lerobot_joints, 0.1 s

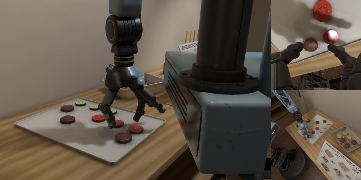R joints -51 38 -7 133 16 10 89, 392 321 68, 2 -1 -100, 52 -86 2, 65, tips 0 -45 176, 30 125 157, 0 43 178, -30 125 157. Torso joints 644. Camera -340 304 398, 95 -2 -31, -2 -100 2
{"j1.pos": -50.9, "j2.pos": 38.0, "j3.pos": -6.7, "j4.pos": 132.6, "j5.pos": 15.9, "j6.pos": 9.6, "j7.pos": 88.9, "grip.pos": 43, "thumb_x.pos": 0.0, "thumb_y.pos": -45.3, "thumb_z.pos": 175.5, "index_x.pos": 30.3, "index_y.pos": 124.5, "index_z.pos": 157.2, "middle_x.pos": 0.0, "middle_y.pos": 42.8, "middle_z.pos": 178.2, "ring_x.pos": -30.3, "ring_y.pos": 124.7, "ring_z.pos": 156.8, "t1.pos": 643.9}

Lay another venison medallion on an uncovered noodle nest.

{"j1.pos": -51.8, "j2.pos": 39.9, "j3.pos": -5.1, "j4.pos": 133.8, "j5.pos": 18.4, "j6.pos": 6.8, "j7.pos": 90.9, "grip.pos": 43, "thumb_x.pos": 0.0, "thumb_y.pos": -46.1, "thumb_z.pos": 175.6, "index_x.pos": 30.3, "index_y.pos": 124.5, "index_z.pos": 157.3, "middle_x.pos": 0.0, "middle_y.pos": 43.2, "middle_z.pos": 178.2, "ring_x.pos": -30.3, "ring_y.pos": 124.6, "ring_z.pos": 156.9, "t1.pos": 644.0}
